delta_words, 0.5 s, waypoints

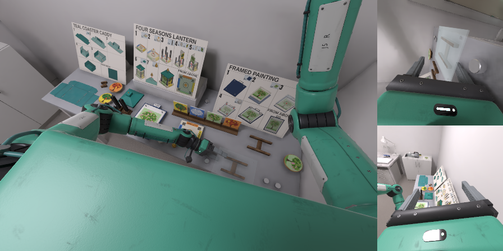R 78 111 471, -82 26 52, 43 -32 84, 110. L 157 719 234, 89 27 -37, -25 96 11, 80. Base. Camera 771, 0 87 50, 100 0 0

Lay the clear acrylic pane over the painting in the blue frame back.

R right 0 tipaway 0 L right 0 tipaway 0 close 67
